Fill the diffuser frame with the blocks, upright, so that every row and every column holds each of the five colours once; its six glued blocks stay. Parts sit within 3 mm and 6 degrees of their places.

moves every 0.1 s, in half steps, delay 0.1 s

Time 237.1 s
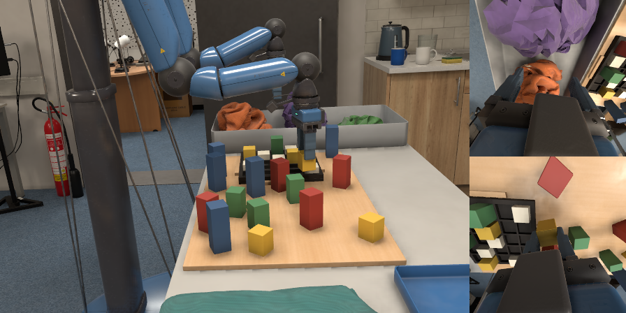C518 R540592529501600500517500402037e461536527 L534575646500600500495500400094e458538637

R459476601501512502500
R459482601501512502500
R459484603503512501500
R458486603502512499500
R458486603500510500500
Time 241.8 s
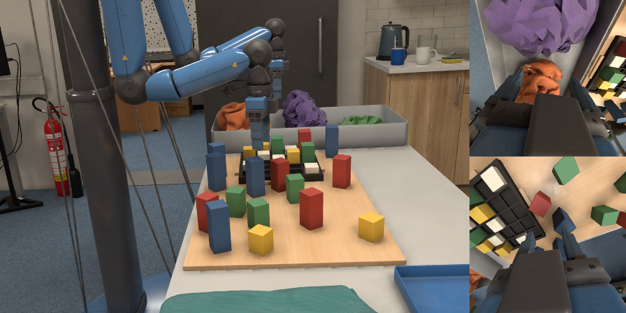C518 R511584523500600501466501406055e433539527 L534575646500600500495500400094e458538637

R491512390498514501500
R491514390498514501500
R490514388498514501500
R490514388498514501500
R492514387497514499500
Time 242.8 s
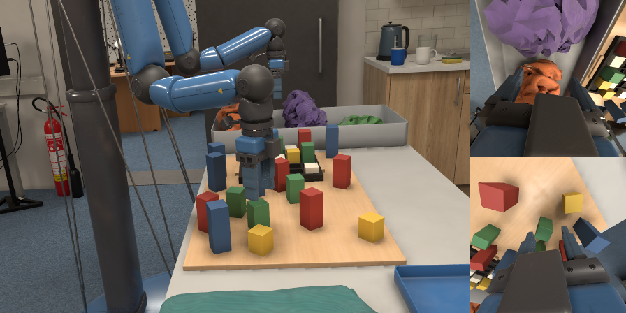C518 R506592462501600501442501419055e447538515 L534575646500600500495500400094e458538637

R492530426498508501500
R497526460498504501500
R499518487
R499510498
hold
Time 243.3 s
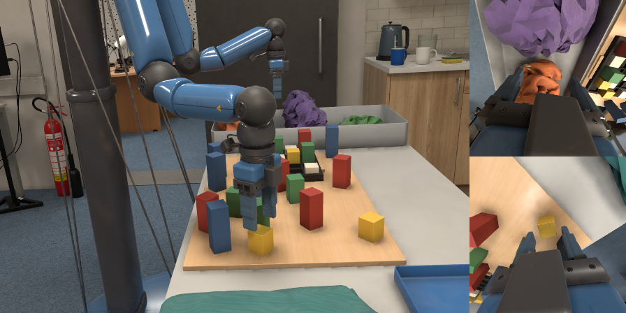C518 R505599446500600501437500423055e453535506 L534575646500600500495500400094e458538637

hold
hold
R500510500
R500522500500498500500
R500536500
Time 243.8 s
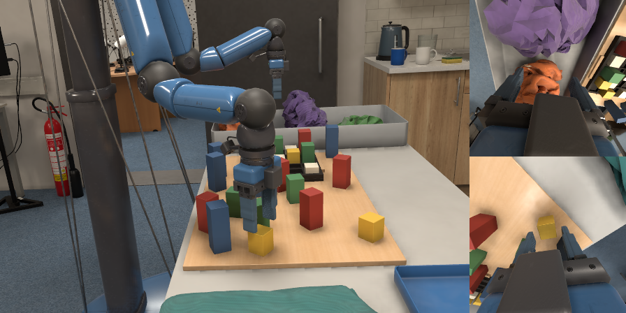C518 R505601446500600500437500423055e453535506 L534575646500600500495500400094e458538637

R500542500
R500528500
hold
hold
hold
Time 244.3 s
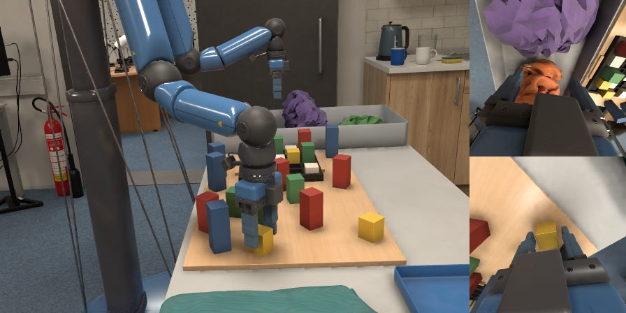C518 R505608446500600500437500422055e454535505 L535575646500600500495500400094e458538637

R498498501499500498460
R498500501499500498460
R500500500500500500460
hold
R500498500500500500460
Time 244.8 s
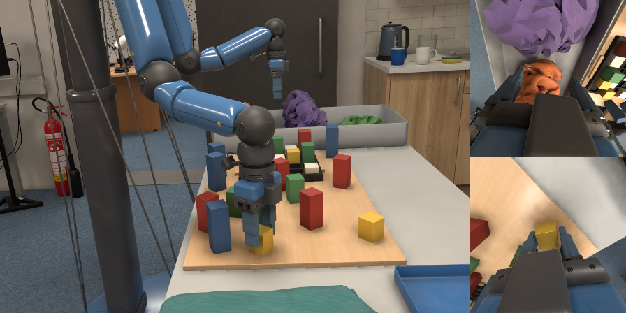C518 R505608446500600500437500422039e453535505 L534575646500600500495500400094e458538637

R500500500500500500490
R500492500500500500490
R500456500500500500490
R502420504500502500500
R510412526500508500500
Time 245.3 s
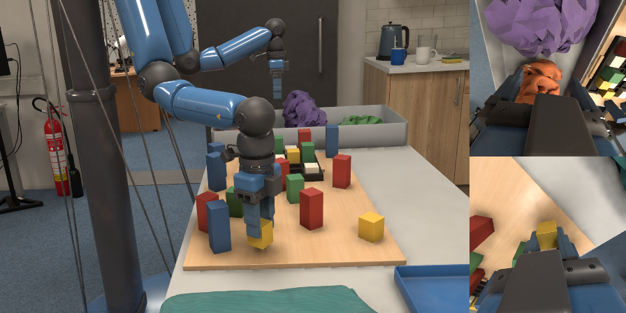C518 R505601446501600500437500422037e453535506 L535575646500600500495500400094e458538637

R521422554501514502500
R531446581501518502500
R538466595502522499500
R541480602502526499500
R542486604502526499500
